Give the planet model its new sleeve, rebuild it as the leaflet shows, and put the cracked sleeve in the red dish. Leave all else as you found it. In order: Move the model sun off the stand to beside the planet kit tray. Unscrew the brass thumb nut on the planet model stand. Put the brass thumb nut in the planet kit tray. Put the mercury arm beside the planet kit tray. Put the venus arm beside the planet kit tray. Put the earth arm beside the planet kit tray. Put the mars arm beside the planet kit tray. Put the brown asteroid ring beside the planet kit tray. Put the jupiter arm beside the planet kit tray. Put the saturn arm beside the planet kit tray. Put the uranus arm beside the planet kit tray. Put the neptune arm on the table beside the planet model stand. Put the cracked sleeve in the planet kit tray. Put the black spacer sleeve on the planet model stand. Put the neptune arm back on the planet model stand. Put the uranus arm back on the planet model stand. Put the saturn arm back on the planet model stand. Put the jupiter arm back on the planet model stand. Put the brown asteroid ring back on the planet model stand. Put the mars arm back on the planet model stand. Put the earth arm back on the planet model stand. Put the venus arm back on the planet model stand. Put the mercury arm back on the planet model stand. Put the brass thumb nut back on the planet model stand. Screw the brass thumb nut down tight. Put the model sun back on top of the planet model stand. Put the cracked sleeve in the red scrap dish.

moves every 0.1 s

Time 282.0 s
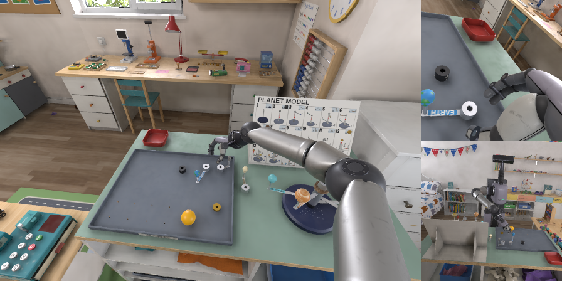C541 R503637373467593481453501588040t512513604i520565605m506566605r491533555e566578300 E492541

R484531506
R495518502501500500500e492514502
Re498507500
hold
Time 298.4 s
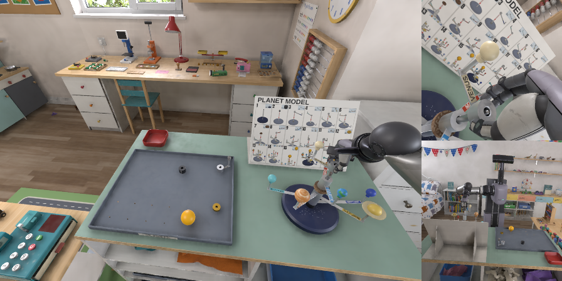C541 R590606335500600500530500595022t513521604i520556605m504556605r491536548e609584245 E492541

R499527500
R499524500t501522492i498488496m501488495r500501499
R499517499
R499509500
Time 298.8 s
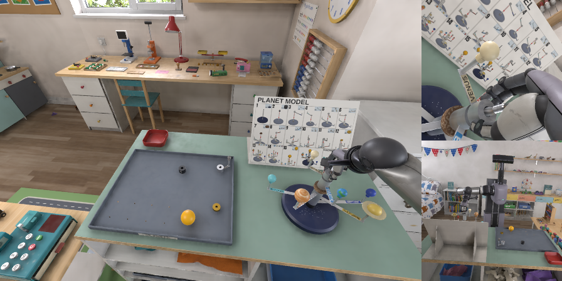C541 R590614335500600500530500595022t512521604i520556605m506556605r491536547e609585243 E492541

hold
hold
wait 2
Rt501512497i499494498m499494498
Rt501500500i500500501m500499500
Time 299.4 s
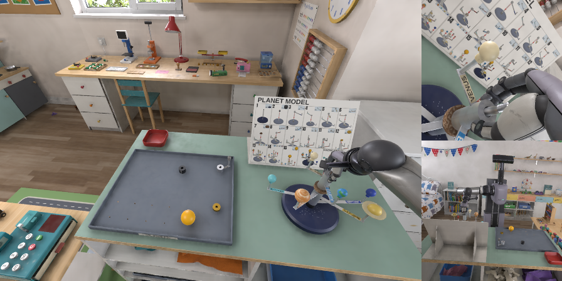C541 R590615335500600500530500595023t512521604i520555605m506556605r491536547e609585243 E492541

Rt500499500i500502500m500501500
Rt500498500i500503500m501503500
Rt500497500i500504500m500504500
Rt500493500i500508500m500508500r500499502
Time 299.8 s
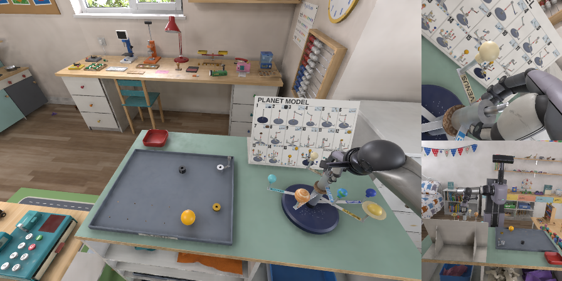C541 R590615335500600500530500595028t512518604i520559605m507559606r491536547e609585243 E492541

Rr500499504
Rt501496500m499504500r500499504
Rt501499500r500499505
Rr500499504
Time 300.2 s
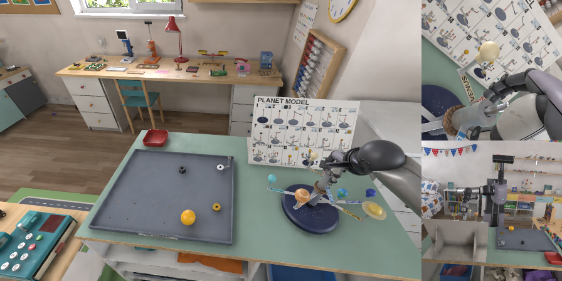C541 R590615335500600500530500595040t512513604i520565605m506566606r491535551e609585243 E492541

R499491499r500499504
R499477500r500499503
R499461500
R499449500
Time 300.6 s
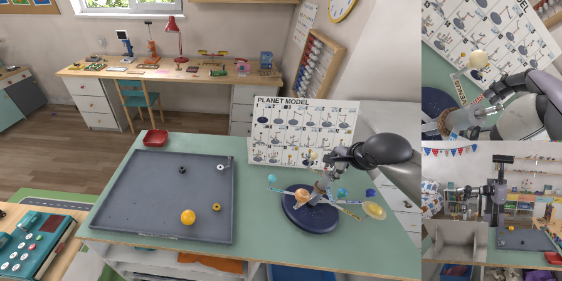C541 R590609335500600500530500595040t513513604i520565605m506566606r491534555e609584244 E492541

R494445502500498500500
R486447507500493500500
R472466515500485500500
R458495523500477500500
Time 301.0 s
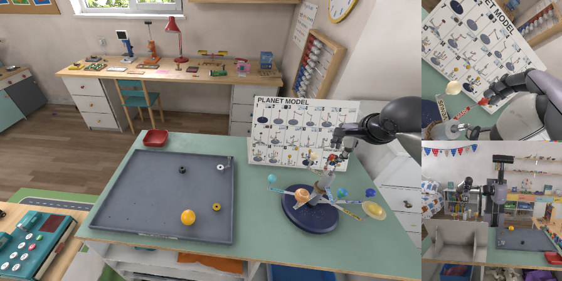C541 R586591337500600500522500597040t513513604i520565605m506566606r491534555e608578251 E492541

R448521528500472500500
R444535531500469500500
R442540531500469500500
R442541531500468500500e485495535
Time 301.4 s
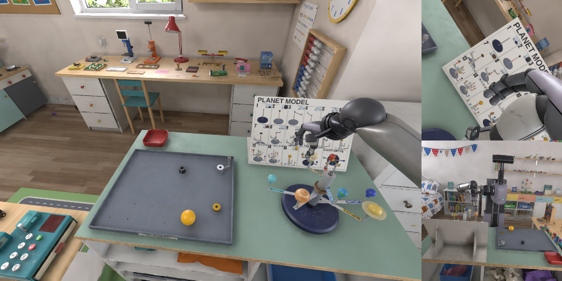C541 R567600348500600499486501599040t513513604i520565605m505566606r491534555e605573260 E492541

R442541531501468500500e481498539
R443541531501468501500e476499543
R443540531501469501500e471500545
R443540531501469501500e466505546
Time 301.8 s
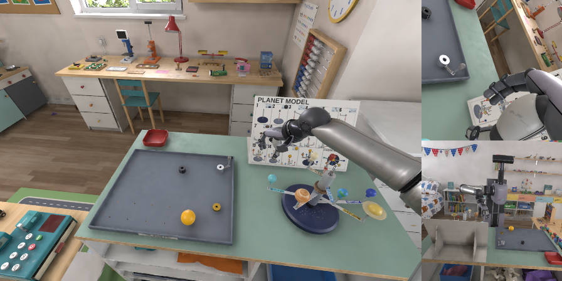C541 R547615359500600499449501586040t513513604i520565605m505566606r491534555e596572275 E492541

R443540531501469500500e459512548
R443541531501468500500
R444541530501469500500
R447541528501471501500
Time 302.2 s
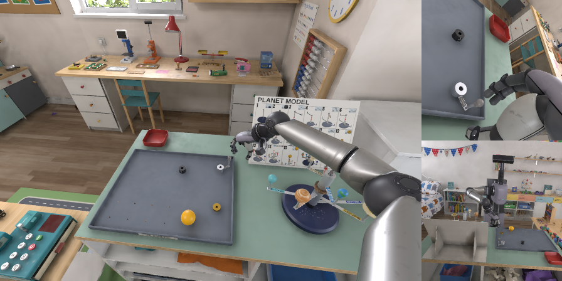C541 R527629370501600499420501560040t513513604i520565605m505566606r491534555e580577292 E492541

R458541521501477501500
R473541512500486500500
R487532505500493500500
R496518501
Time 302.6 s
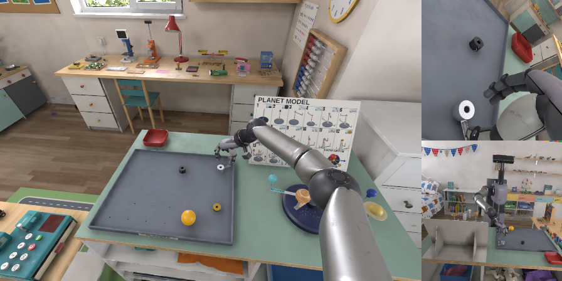C541 R516643376500600499409501541040t513513604i520565605m505566606r491534555e563587301 E492541

hold
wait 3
R499499499
hold
R499498498
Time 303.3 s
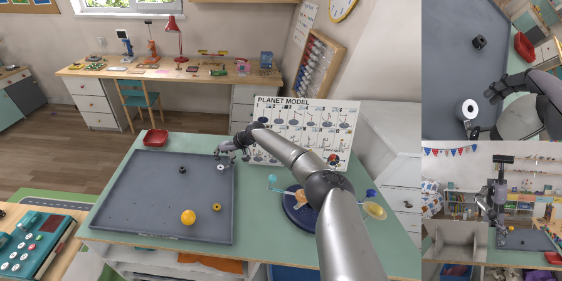C541 R515645376500600499409500541040t513513604i520565605m505566606r491534555e562588301 E492541

hold
hold
R500499499
hold
hold
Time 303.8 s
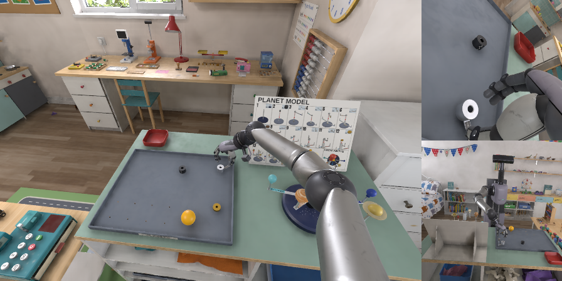C541 R515645376500600499409500541040t513513604i520565605m505566606r491534555e563588301 E492541

R494508502
R489517504
R487523504
R489523504
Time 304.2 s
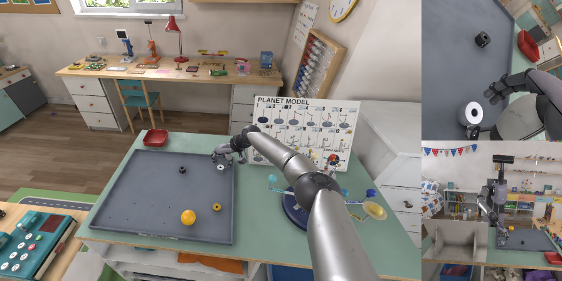C541 R513651377500600499409500541040t513513604i520565605m505566606r491534555e558590302 E492541

R494522502
R497519500
R499512499
hold
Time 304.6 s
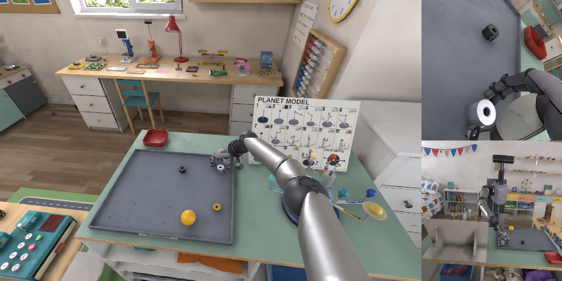C541 R511657378500600499409500541040t513513604i520565605m505566606r491534555e553595302 E492541

hold
hold
Rt500504500i500496500m500495499
Rt500505500i500495500m500494499
Rt500505500i500495500
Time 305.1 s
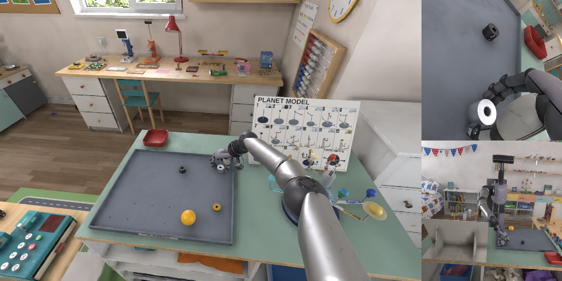C541 R511658378500600499409500541033t513516604i520562605m505561605r491534555e553595302 E492541

Rt500504500i500495500m500495500
Rt500504500i500495500m500496500
Rt500504500i500495500m500496500
Rt500504500i500495500m500501500
R499499499t500504499i500498499m500498499
Rt501512497i499494498m500494498r500500498
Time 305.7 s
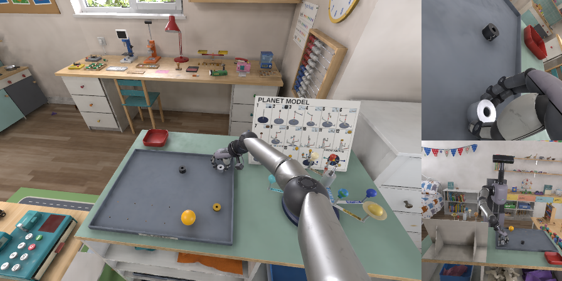C541 R511657378500600499409500541026t513519605i520557606m506558605r491534555e553595302 E492541

Rt502520494i499491497m499490497
R499496499t501515496i499492498m499493498r500500497
R499483499t501516496i499491498m500493498
R500467499m500492498r500500498e514485498
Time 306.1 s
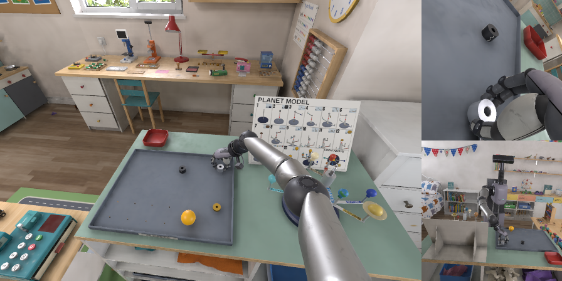C541 R511656378500600499409500541023t513521604i520556605m505557605r491534553e554594302 E492541

R504451497r500500498
R511442495501501500500t501517495m500492497r500500498
R525440491t501519494i498490497m500491496r500500498
R539442486500502500500t501521494i498489497m500490496r500501498
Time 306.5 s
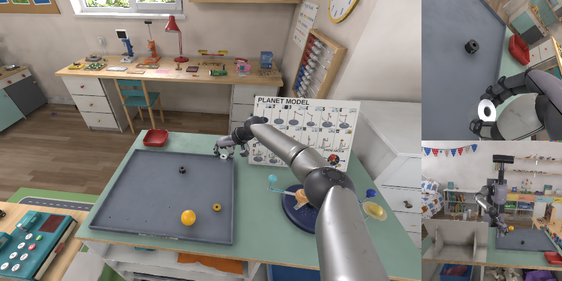C541 R515638377500600500409500541023t513521604i520556605m505556605r491534550e564584301 E492541

R550446483499502500500t501521493r500501498
R556450481499502500500r500501498e543481475
R558452480500502500500r500501498e540485474
R559452479500503500500e537486472
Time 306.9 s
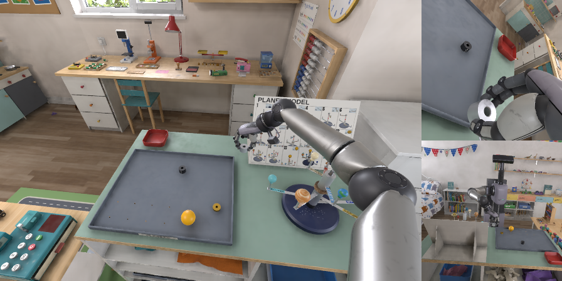C541 R534619371500600500410500544022t513521604i520556605m505557605r491535548e579576293 E492541

R559451479e530485475
R560452479499503500500e525487476
R560454477
R560457474500503500500
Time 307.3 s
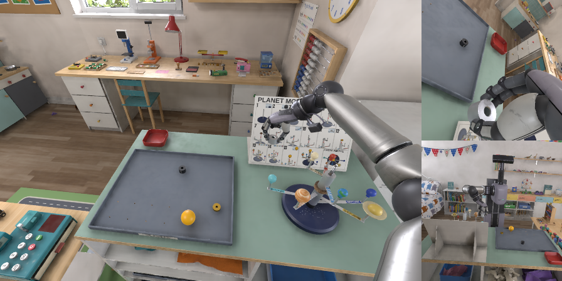C541 R556602364500600500412500547022t513521604i520556605m505557605r491535547e590571283 E492541

R559464466500503500500
R558473457
R555484448499502499500
R551492445499502499500
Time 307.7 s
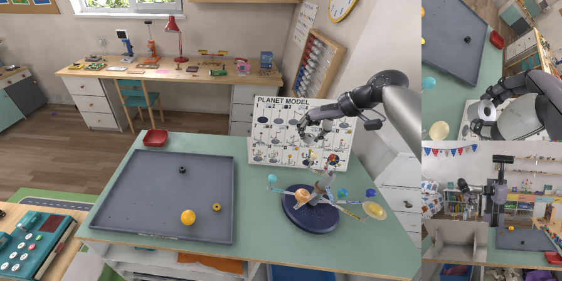C541 R577592350500600500413500550022t513522604i520556605m505557605r491535547e599571270 E492541

R541501450499502500500
R531506461500502500500
R517506477
R507502490
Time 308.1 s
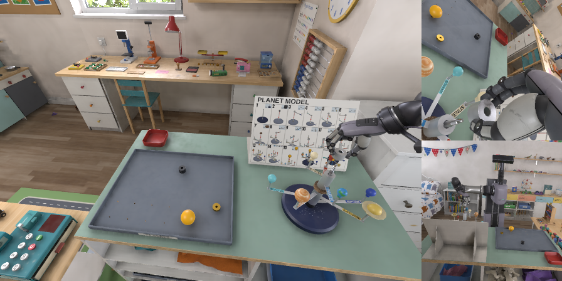C541 R590593335500600501415499552022t513522604i520556605m505557605r491535547e606576257 E492541

hold
hold
R499509499
R499518499
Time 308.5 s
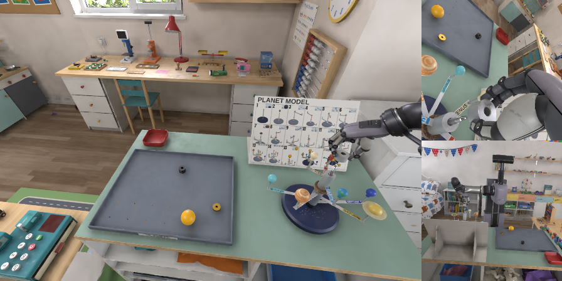C541 R590594335500600500415500552022t513522604i520556605m505557605r491535547e606576256 E492541

R499524499
R499524500
R499525500
R499525499
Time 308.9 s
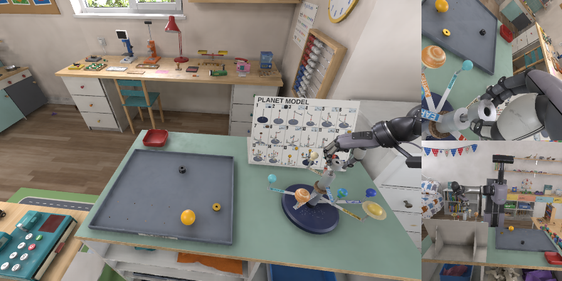C541 R590603335500600500415500552022t513522604i520556605m505557605r491535547e607578254 E492541

R499521499
R499516499
R499509499
hold
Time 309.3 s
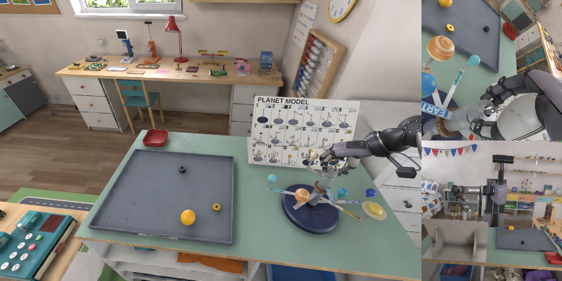C541 R590610334500600500415500552022t513522604i520556605m505557605r491535547e608580252 E492541

Ri498488496m500489496r500501499
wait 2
Rt500511497i499494498m500495498
R499499500t500501500i500501500m499500500r500499501
Rt500499500i500502500m500502500
Rt500498500i500503500m500503500
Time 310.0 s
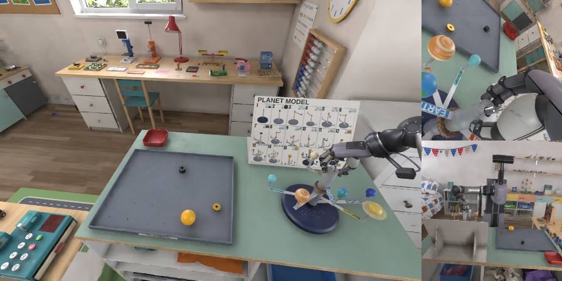C541 R590610334500600500415500552025t513520604i520557605m504558605r491536547e608580252 E492541

Rt500497500i500504500m500504500
Rt500493500i500508500m500507500r500499502
Rr500499504
Rt500496500i500504500r500499505
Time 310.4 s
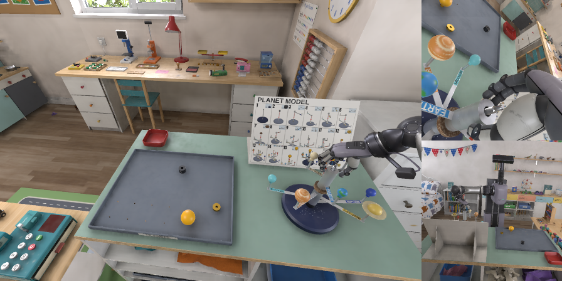C541 R590610334500600500415500552037t513514604i520564605m505564605r491535549e608580252 E492541

Rm501502500r500499505
Rr500499504
R499492500r500500503
R499478500
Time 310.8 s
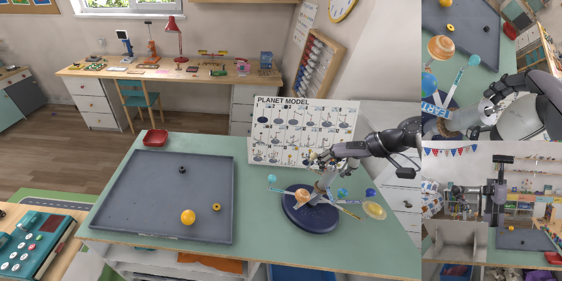C541 R590610334500600500415500552040t513513604i520566605m506566605r491533554e608579252 E492541

R497463500
R493452499500501500500
R479463498500503500500
R459490497500506500500
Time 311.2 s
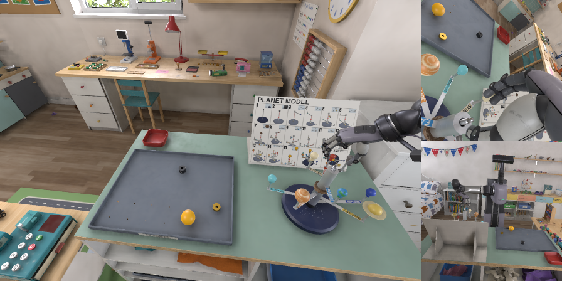C541 R588596334500600500415500553040t513513604i520566605m506566605r491534555e607577255 E492541

R444517497500507500500
R436531496500508500500
R435535495500509500500
R434537495500509501500
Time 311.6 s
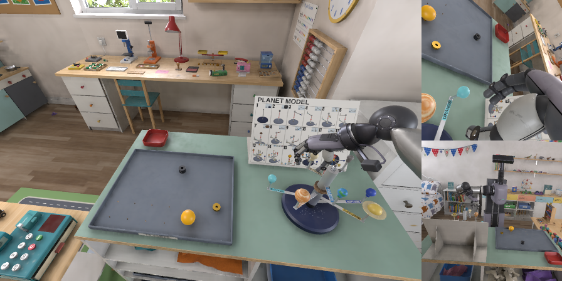C541 R567604333501600500421501562040t513513604i520566605m506566605r491534555e608579253 E492541

R435537495500509501500
R434537495500509501500
R434536495500509501500
R434536495500509501500e489499531
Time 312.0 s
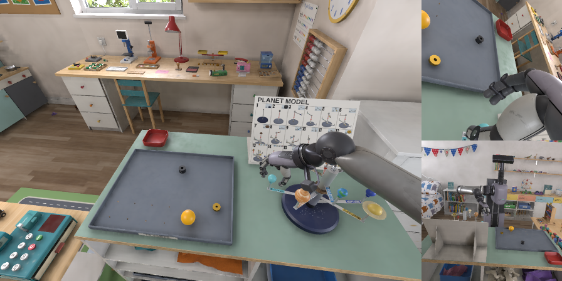C541 R544617332500600500429501570040t513513604i520566605m506566605r491534555e606578258 E492541

R435536496500508500500e484499538
R434537496500508500500e478501545
R437538496501508501500e475502545
R442541495501508501500e470508545
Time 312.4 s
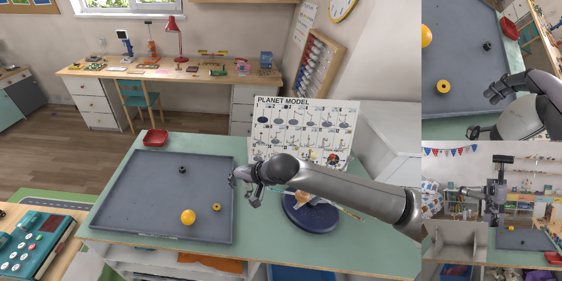C541 R521630330501600499437501577040t513513604i520566605m506566605r491534555e599578273 E492541

R455541496501506501500
R472539498
R487531499500502500500
R495518498
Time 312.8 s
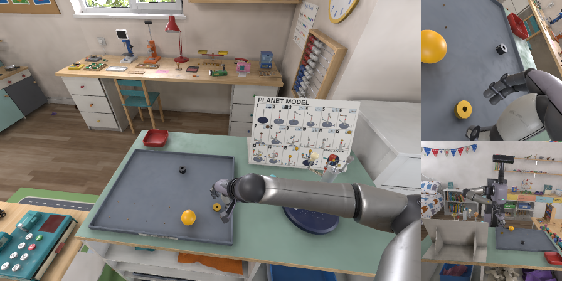C541 R509645329500600500441500581040t513513604i520566605m506566605r491534555e591582283 E492541

R498506499
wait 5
R500499500
hold
hold
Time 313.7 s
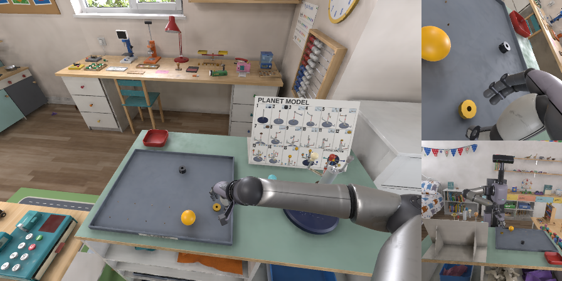C541 R509646329500600500441500581040t513513604i520566605m506566605r491534555e591583283 E492541

hold
R496509504
R493518509
R491524510
R493524509
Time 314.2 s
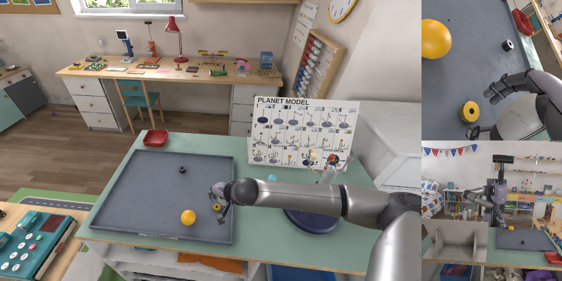C541 R508651332500600499441501581040t513513604i520566605m506566605r491534555e588584286 E492541

R495522505
R497519502
R499513500
hold
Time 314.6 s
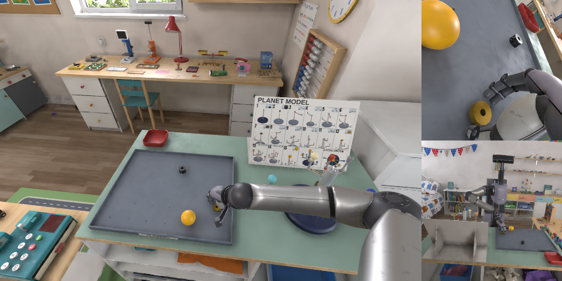C541 R506659333500600499441501581040t513513604i520566605m506566605r491534555e585587288 E492541

hold
hold
Rt500504500i500496500m500496500
Rt500505500i500495500m500495500
Ri500495500m500495500
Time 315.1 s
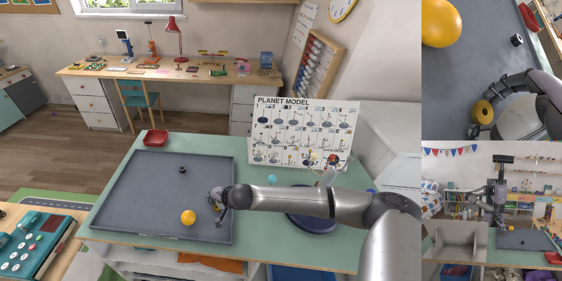C541 R507659333500600500441500581035t513515604i520563605m506563605r491534555e585588288 E492541

Rt500504500i500495500m500495500
Rt500504500i500495500m500495500
Rt500504500i500495500m500495500
Rt500504500i500495500m500495500
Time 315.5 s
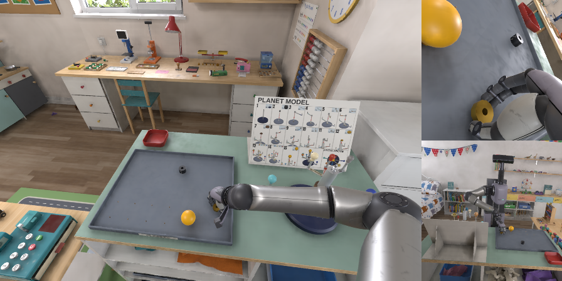C541 R507659333500600500441500581025t513519605i520557606m506557605r491534555e585588288 E492541

Rt500499500i500499500m500495500
Rt500507499i499496499m499497499
Rt501515496i499493498m499495497r500500498
R499497499t502519495i499492498m499494497
R499485499t501514496i499494498m500495498r500500498
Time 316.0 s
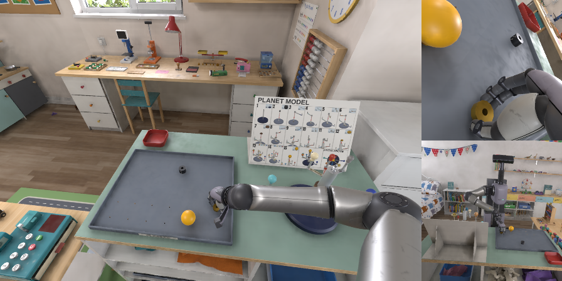C541 R507659333500600500441500581022t513521604i520556605m505556605r491534554e585588288 E492541

R500470500t501514496i499492498m500493498r500500498
R502454500501499500500i499491498r500500498
R508445500500498500500t501515496m500492497r500500498
R521443499500494500500r500500498e522480477
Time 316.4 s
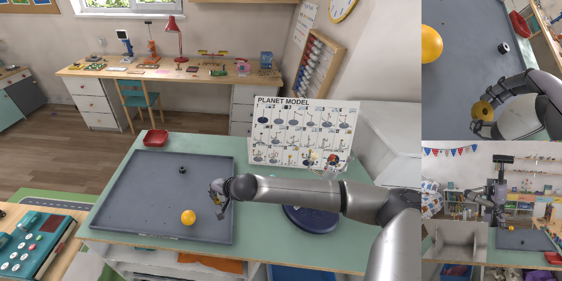C541 R508645333500600500441500580022t513521604i520556606m505555605r491534552e588581286 E492541

R537447499500491500500t501517495i498490497m500491497r500500498e529486466
R551454500500487500500t501519494i498489496m500491496r500500498e532493458
R559458500500485500500t501520494r500501498
R563461500500483500500r500501498
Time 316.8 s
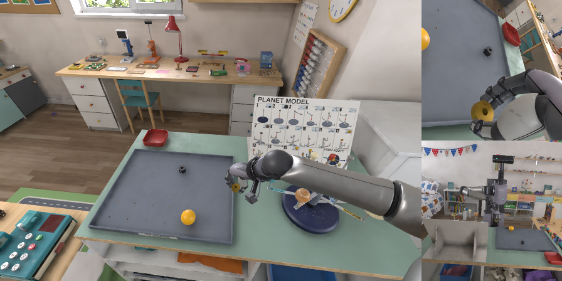C541 R524627334500600500430500571021t512521604i520555605m505555605r491534549e599577272 E492541

R564461500500483500500m500491497
R565462501500483500500
R565463501499483500500i499490497r500501499
R565463501499483500500
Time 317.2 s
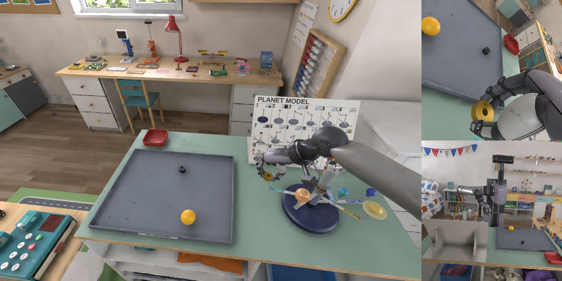C541 R547614334500600500417500555021t512521604i520555605m505555605r491535548e605577260 E492541

R565462501500483500500
R565462501500483499500
R564463500500483499500
R564463500499484499500
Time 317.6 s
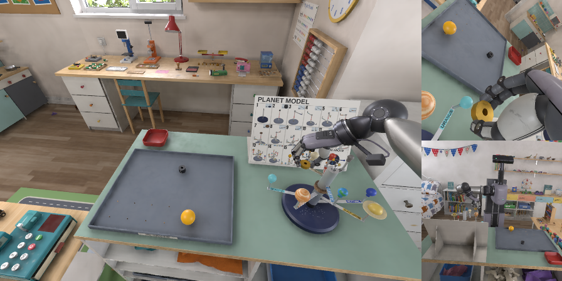C541 R571600334499600501407499536021t512521604i521555605m505555605r491536547e606576258 E492541

R561467501499485499500
R548484501499488499500
R531503500500491499500t503520494
R516510499
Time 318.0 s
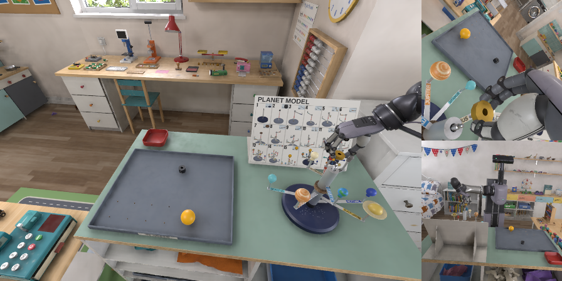C541 R589593335499600500402499521021t512521604i521555605m505555605r491536547e603573263 E492541

hold
hold
hold
hold
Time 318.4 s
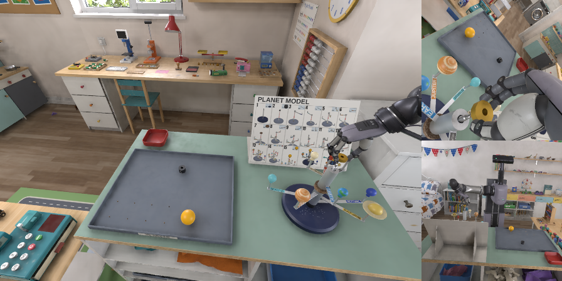C541 R591595334500600500402500520021t512521604i521555605m505555605r491536547e603573263 E492541

R499504500500494500500
R499508500500488500500
R499511500500486500500
R498512500500488500500
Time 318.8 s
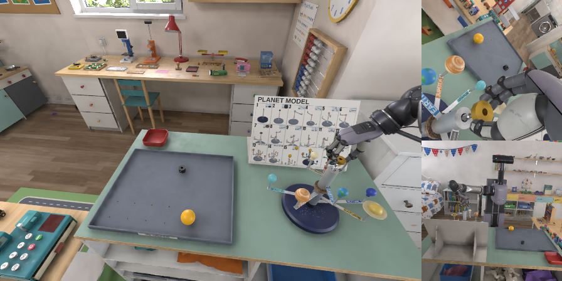C541 R591598335500600500400500507021t512521604i521555605m505555605r491536547e602572265 E492541

R498512500500492499500
R499512499
R499512499
R499512499
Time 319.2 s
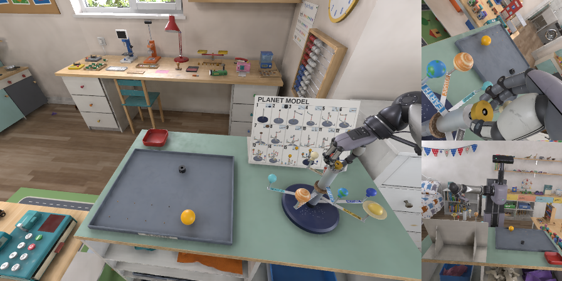C541 R590603335500600500400500502021t512521604i521555605m505555605r491536547e602573266 E492541

R499508499
Rt504521494i497490497
hold
hold
